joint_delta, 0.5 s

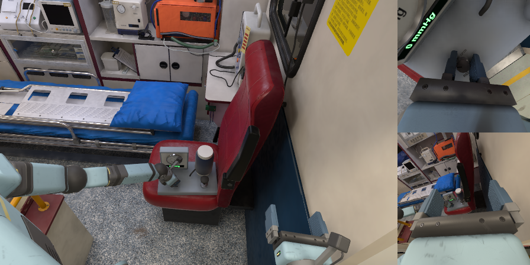R joints 16 20 -11 126 -127 51 -7, 567 -171 677, 71 70 -7, 69 -71 -12, 94. L joints 23 22 -36 45 -148 32 7, 631 393 63, 45 -2 -89, -6 -100 -1, 28. Torso joints 355. Camera 239 -200 1205, 46 50 -73, 76 -65 3

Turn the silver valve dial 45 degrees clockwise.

R499500500501500499500500 L515523457492661489293472
